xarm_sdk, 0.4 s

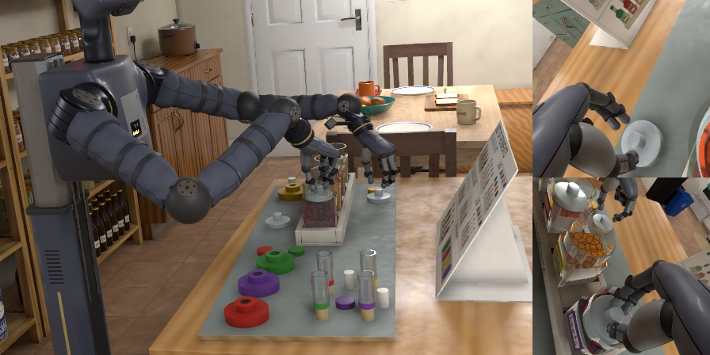R 563 -29 146, -3 3 -100, 70 72 0, 13, tips 15 32 124, 23 60 126, 6 59 125, -10 43 56, -22 41 51. L 696 246 68, 0 1 -100, -80 60 0, 34, tips 15 -22 124, 24 -71 125, 6 -71 125, -10 -40 66, -22 -39 59. Base. Camera 753 -1741 669, -17 95 -28, 98 16 -8
right.set_servo_cartesian([563.3, -28.6, 146.4, -180.0, -2.7, 135.9])
right.set_gripper_position(114)
right.move_thumb(14.9, 31.7, 124.0)
right.move_index(23.4, 59.9, 125.6)
right.move_middle(5.6, 59.4, 124.6)
right.move_ring(-10.0, 43.1, 55.7)
right.move_little(-21.7, 41.5, 51.1)
left.set_servo_cartesian([696.5, 245.8, 67.8, 179.8, 0.2, -126.6])
left.set_gripper_position(301)
left.move_thumb(14.8, -22.1, 124.2)
left.move_index(23.6, -71.1, 125.4)
left.move_middle(5.8, -71.2, 125.2)
left.move_ring(-9.8, -40.2, 65.9)
left.move_little(-21.6, -38.6, 59.4)
base.move(0.0, 0.0, 0.0)

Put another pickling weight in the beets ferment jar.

right.set_servo_cartesian([563.5, -28.7, 147.9, -179.9, -2.7, 135.9])
right.set_gripper_position(0)
right.move_thumb(15.9, 45.7, 120.0)
right.move_index(22.4, 51.9, 122.6)
right.move_middle(5.6, 53.4, 122.6)
right.move_ring(-10.3, 42.6, 55.8)
right.move_little(-21.0, 40.6, 51.8)
left.set_servo_cartesian([696.7, 245.9, 59.6, 179.8, 0.2, -126.6])
left.set_gripper_position(244)
left.move_thumb(14.8, -27.1, 124.2)
left.move_index(23.6, -66.1, 125.4)
left.move_middle(6.8, -66.2, 125.2)
left.move_ring(-9.9, -40.1, 65.9)
left.move_little(-21.1, -38.6, 58.7)
